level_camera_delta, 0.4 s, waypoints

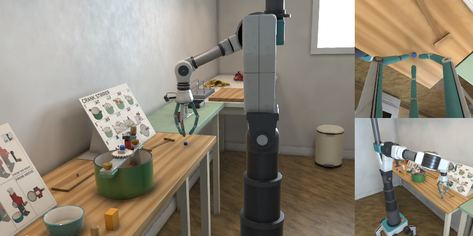R 17 484 1649, 0 100 0, 25 0 97, 32, tips 0 -22 199, 19 12 200, -20 11 199. Base. Camera 542, -1 24 97, 100 4 0

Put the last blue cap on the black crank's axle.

R499545500500498500501t500500500i501500500m500500500 B500500500
